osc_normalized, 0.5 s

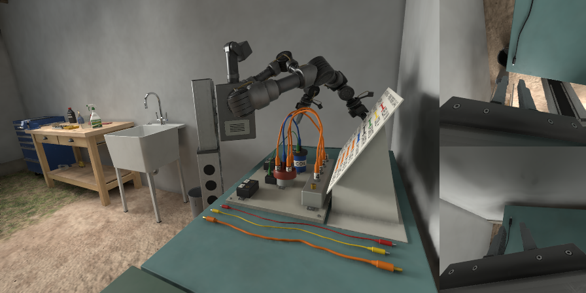R 743 -45 959, 56 -13 -82, -22 -98 0, 29. L 438 181 960, -32 21 -92, -54 -84 0, 22. Base. Camera 4 -1268 1237, -4 96 -26, 100 2 -9

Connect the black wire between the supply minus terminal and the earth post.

[0.128, 0.087, -0.432, -0.026, -0.103, 0.115, 0.47, -0.124, 0.036, -0.471, 0.055, 0.084, 0.056, 0.60, 0.000, 0.000, 0.000]
